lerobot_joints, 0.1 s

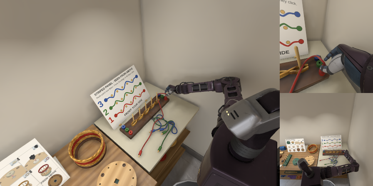R joints 14 80 -40 90 25 -27 110, 493 -494 87, 46 24 -85, 60 -80 10, 9, tips 14 24 104, 13 55 105, 6 37 57, -8 35 49, -18 34 45. Torso joints 652. Base. Camera 155 301 908, 43 -59 -68, -84 -53 -8
{"j1.pos": 14.3, "j2.pos": 79.9, "j3.pos": -39.8, "j4.pos": 89.7, "j5.pos": 24.9, "j6.pos": -27.4, "j7.pos": 110.1, "grip.pos": 11, "thumb_x.pos": 13.6, "thumb_y.pos": 24.1, "thumb_z.pos": 104.2, "index_x.pos": 13.0, "index_y.pos": 55.1, "index_z.pos": 105.3, "middle_x.pos": 5.9, "middle_y.pos": 36.6, "middle_z.pos": 56.9, "ring_x.pos": -8.2, "ring_y.pos": 35.1, "ring_z.pos": 49.4, "little_x.pos": -18.4, "little_y.pos": 34.2, "little_z.pos": 44.8, "t1.pos": 651.7, "forward.pos": 0.0, "left.pos": 0.0, "turn_left.pos": 0.0}

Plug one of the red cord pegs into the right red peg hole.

{"j1.pos": 30.4, "j2.pos": 77.9, "j3.pos": -49.0, "j4.pos": 86.5, "j5.pos": 46.3, "j6.pos": -37.9, "j7.pos": 69.6, "grip.pos": 12, "thumb_x.pos": 13.5, "thumb_y.pos": 23.5, "thumb_z.pos": 104.2, "index_x.pos": 12.5, "index_y.pos": 55.2, "index_z.pos": 105.3, "middle_x.pos": 4.9, "middle_y.pos": 36.2, "middle_z.pos": 61.7, "ring_x.pos": -8.2, "ring_y.pos": 34.8, "ring_z.pos": 51.3, "little_x.pos": -18.4, "little_y.pos": 32.9, "little_z.pos": 47.4, "t1.pos": 651.7, "forward.pos": -0.1, "left.pos": 0.1, "turn_left.pos": 0.0}
